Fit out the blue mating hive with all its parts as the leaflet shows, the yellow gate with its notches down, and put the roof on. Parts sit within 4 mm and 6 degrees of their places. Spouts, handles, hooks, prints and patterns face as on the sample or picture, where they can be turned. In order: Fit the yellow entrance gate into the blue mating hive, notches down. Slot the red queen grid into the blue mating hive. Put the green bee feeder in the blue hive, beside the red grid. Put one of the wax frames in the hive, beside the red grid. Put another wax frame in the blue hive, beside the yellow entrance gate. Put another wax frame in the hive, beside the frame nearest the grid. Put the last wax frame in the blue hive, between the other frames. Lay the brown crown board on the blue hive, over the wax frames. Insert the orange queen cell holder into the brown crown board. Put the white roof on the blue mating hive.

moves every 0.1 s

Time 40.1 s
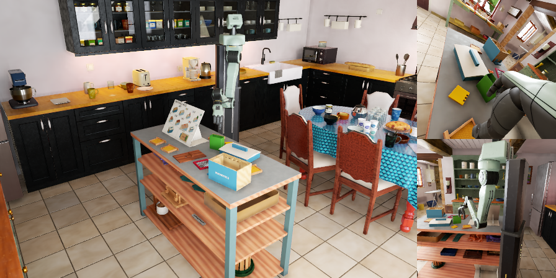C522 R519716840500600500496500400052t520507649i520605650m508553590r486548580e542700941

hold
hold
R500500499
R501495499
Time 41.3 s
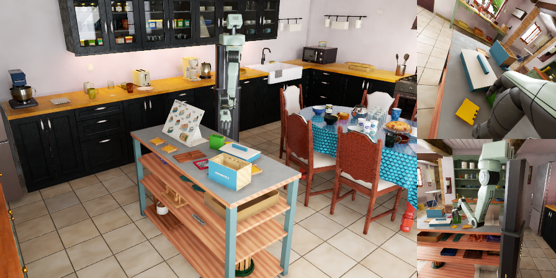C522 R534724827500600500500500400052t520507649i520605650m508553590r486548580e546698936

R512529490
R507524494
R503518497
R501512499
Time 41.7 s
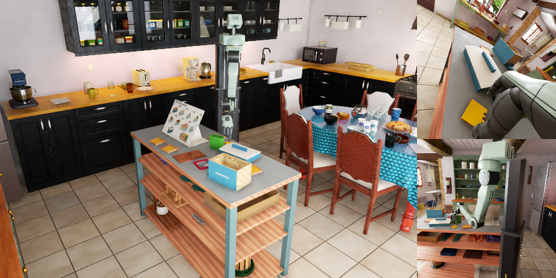C522 R537734824500600500500500400052t520507649i520605650m508553590r486548580e547698937

R501506500
R500502500
R500501500
hold
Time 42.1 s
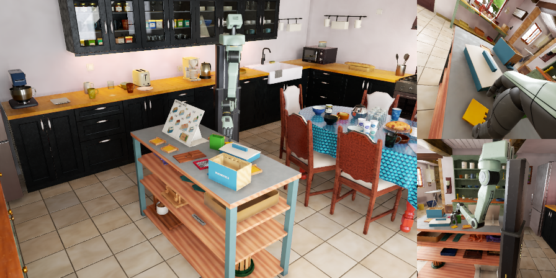C522 R537735824500600499500499400053t520507649i520605650m508553590r486548580e547699937

hold
hold
R500507500500499500500t500504500i500497500
R501514500i500496500
R501518500t500502500i500499500
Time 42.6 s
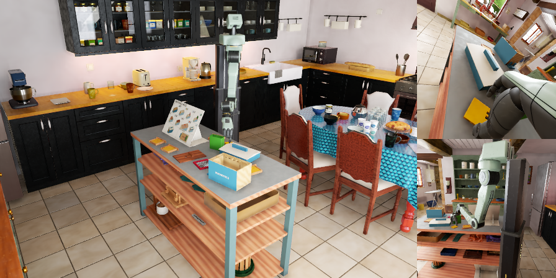C522 R537738824500600499500499400049t520510649i520603650m508553590r486548580e547699938

R501518500t500508500i500494500m500500498r500500498
R500515500t500501500i500499500m500499500r500501500
R500511500t500504500i500496500r500500499
Rt500497500i500501500m500500501r500500501
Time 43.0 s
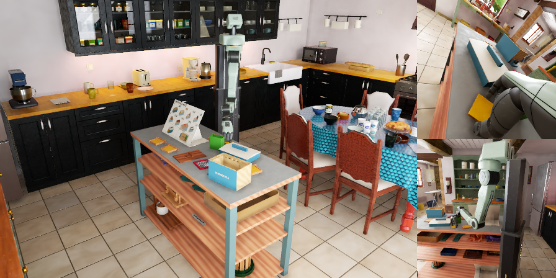C522 R538745824500600499501499400043t520513649i520599650m508552590r486549579e548699939

R500502500i500501500
Ri500502500
hold
Rt500501500i500499500
Rt500505500i500496500
hold
Ri500496500
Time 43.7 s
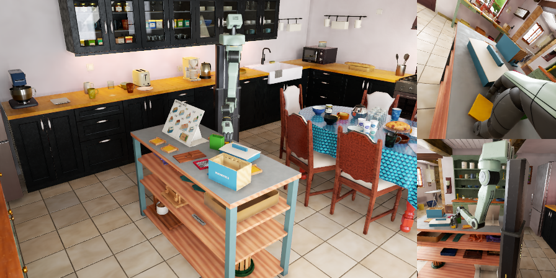C522 R537745824500600499501499400042t520514649i519598650m508552590r486548580e548699938

Rt500505500i500495500
Ri500495500
Ri500495500
Rt500505500i500495500
Ri500495500
Rt500503500i501497500
R500502500t500507499i501494499m500500497r500500497
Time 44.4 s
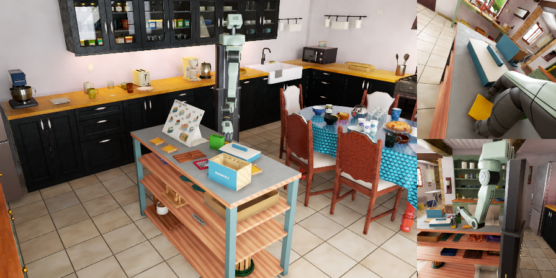C522 R537745824500600499500499400038t520516649i519593650m508552590r486548580e548699938

Rm500499496r500500496
Rt500508499i500493499m500500496
Rm500500496r500500497
Rm500500496r500500497
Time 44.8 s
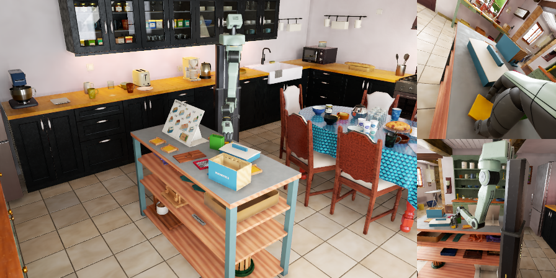C522 R538745824500600499501499400036t519517648i519592650m508552584r487549575e548699938

hold
Rm500500496r500501497
hold
R503502502500497500500m500501497r500501497
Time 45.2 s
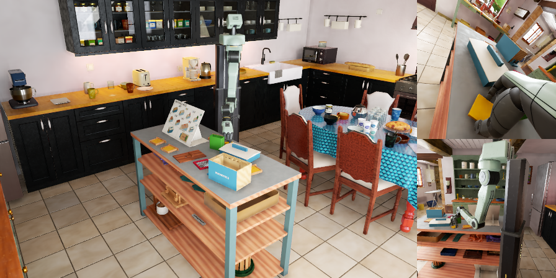C522 R538745824500600499501499400036t519517648i519592650m508552580r486549572e548699938

R506502504500493500500
R511502508500488500500r500501498
R516502512500483500500
R520502515500478500500
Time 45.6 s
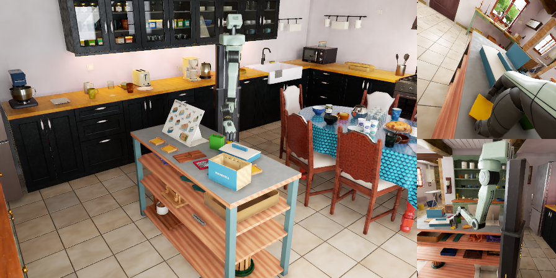C522 R543745828500600499522499403036t518518648i519593650m508553578r486551569e548700940

R521502516500476500500
R519502515500478500500
R516502512501481499500
R513502510501485499500
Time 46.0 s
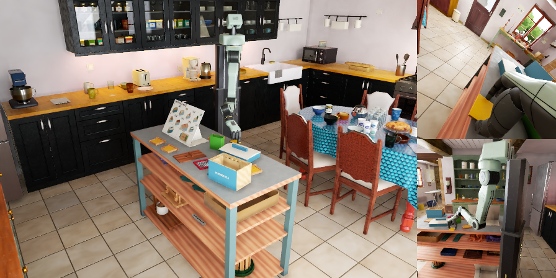C522 R551745834500600499551499414036t519517648i519593650m508553578r486551569e548700941

R510502508500488499500
R507502506500492499500
R504502503501496500500
Rt503507500m500500499
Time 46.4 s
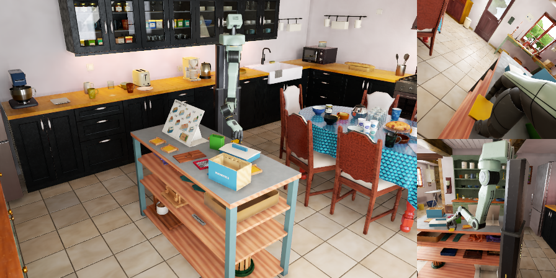C522 R553745835500600499560500420036t519517648i519592650m508553578r486551569e548700941

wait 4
R500500500
hold
hold
hold
Rt501504500i501496500
Rt500501500i500499500
Rt500499500i500501500
hold
Rt500499500i500501500
Rt500499500i500501500
Rt500495500i500504500
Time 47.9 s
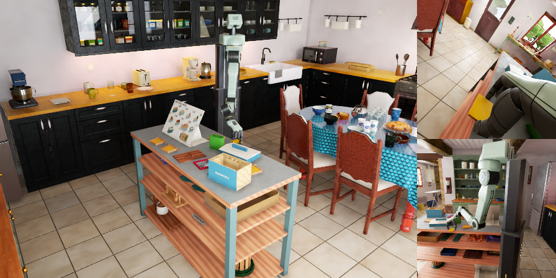C522 R553745835500600500560500420039t520515649i519594650m508553578r486551569e548700940

Rt499493500i500510500m500499505r500499504
Rt500492500i501514500m500500507r500499506
Rt500495500i501509500m500499508r500499507
Ri500502500m500500506r500499506
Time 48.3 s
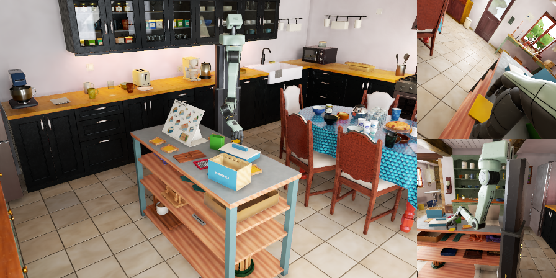C522 R553745835500600500560500420053t520507649i520607650m508552585r487549575e548700940

Ri500498500m500500505r500499504
R500498500
R500494501r500500501
R500491501r500500501
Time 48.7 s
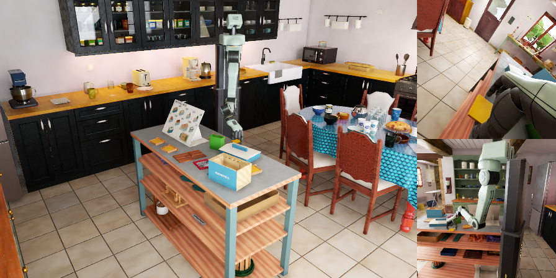C522 R553744836500600500560500420053t520507649i519606650m508552589r487548579e548700940

R500490501
R500491500
hold
hold
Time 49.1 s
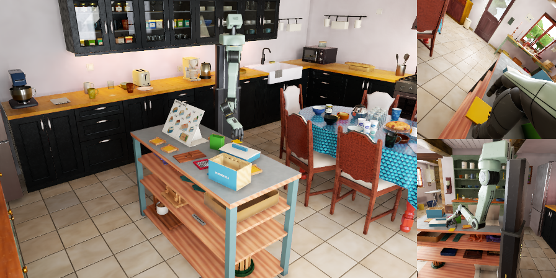C522 R553740836500600500560500420053t520507649i519606650m508552589r487548580e547700940

hold
hold
hold
R502492501499500501500t500499500i500501500
R504484502497500504500
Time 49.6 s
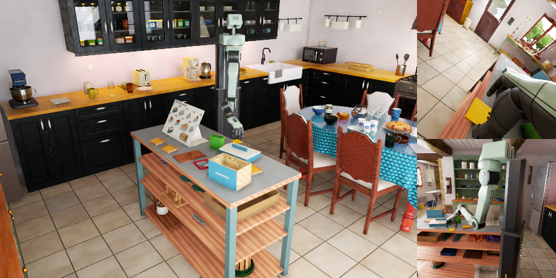C522 R554738836499600498560499420054t520506649i519606650m508552589r487548580e548700940

R508482506493500510500
R513483510489500516500
R517488512486500520500
R520494514484500522500
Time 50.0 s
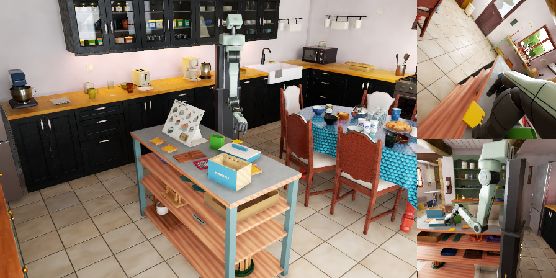C522 R559732839474595481559500420054t520506649i519606650m508552589r487548580e553703951

R519500513484501522500
R516503512485501521500
R512507509486500519500
R508510506488499517500
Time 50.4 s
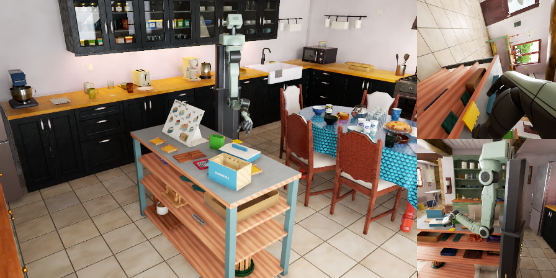C522 R564733843447576462559500419054t520506649i519606650m508552589r487548580e555705968

R504513502491500514500
R499515499493500510500
R497513498496500506500
R497508499
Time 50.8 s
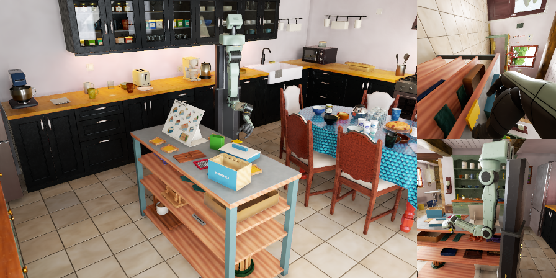C522 R563738843437564456558501419054t520506649i519606650m508552589r487548580e553705973

R498503499
hold
hold
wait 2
R497506498t500502500i500497500
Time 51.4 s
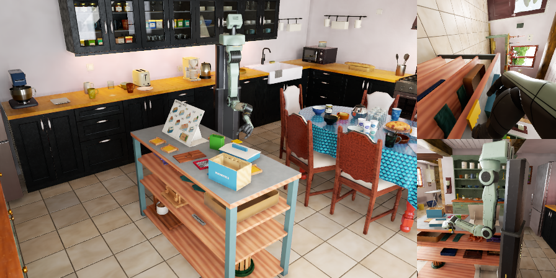C522 R563738843438564456558501419054t520506649i519606650m508552589r487548580e553705973

R494512496499499500500t500505500i500495500
R492515494i500495500
R492515494500500499500t500501500i500498500
R493512495t500505500i500494500m500500498r500500498
